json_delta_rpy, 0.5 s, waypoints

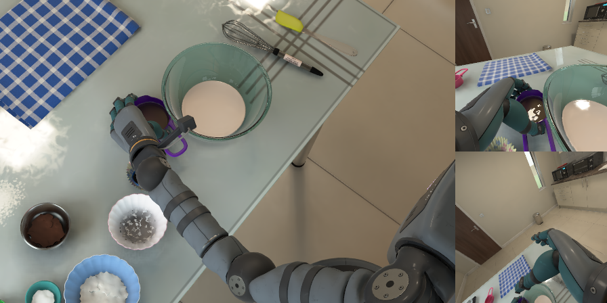R 471 -190 496, 68 58 -45, 64 -77 0, 96, tips 15 -12 123, 21 106 124, 4 106 125, -13 107 122, -28 104 102. L 625 54 29, 9 -57 -81, -99 5 -15, 79, tips 14 1 125, 21 -96 125, 4 -91 125, -12 -88 122, -27 -90 108. Camera 198 563 1401, 17 -37 -91, -79 -61 9

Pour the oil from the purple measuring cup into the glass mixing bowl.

{"right": {"position": {"x": -0.4, "y": 0.7, "z": -0.3}, "rotation": {"roll": -0.1, "pitch": 0.0, "yaw": 0.0}}, "left": {"position": {"x": 17.1, "y": 26.5, "z": 63.7}, "rotation": {"roll": 0.1, "pitch": 0.0, "yaw": -6.0}, "grip": 0.67, "thumb": {"thumb_x": 0.5, "thumb_y": -21.4, "thumb_z": 0.3}, "index": {"index_x": -0.7, "index_y": 12.6, "index_z": 1.4}, "middle": {"middle_x": 0.3, "middle_y": 7.3, "middle_z": -0.7}, "ring": {"ring_x": 0.0, "ring_y": -0.2, "ring_z": 0.0}, "little": {"little_x": 0.1, "little_y": -0.2, "little_z": -0.1}}}
